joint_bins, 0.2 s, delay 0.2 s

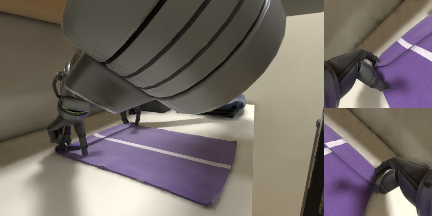R joints 17 12 -45 87 -5 -60 49, 502 -34 19, 3 7 -100, 100 3 4, 33, tips 12 16 104, 20 62 105, 5 62 106, -8 34 55, -18 33 50. L joints 11 36 -35 95 18 -50 35, 495 213 21, 0 -6 -100, -100 7 0, 66, tips 13 0 104, 20 -77 106, 5 -79 106, -9 -34 56, -18 -32 50. Torso joints 841. Base. Camera 97 481 220, 45 -86 -22, -89 -46 -1

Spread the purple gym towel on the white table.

137 126 128 128 143 120 117 106 128 128 128 128 128 128 128 128 128 128 128 128 128 128 128 138 129 125 129 142 120 119 206 128 128 128 128 128 128 128 128 128 128 128 128 128 128 128 128 128 128 128
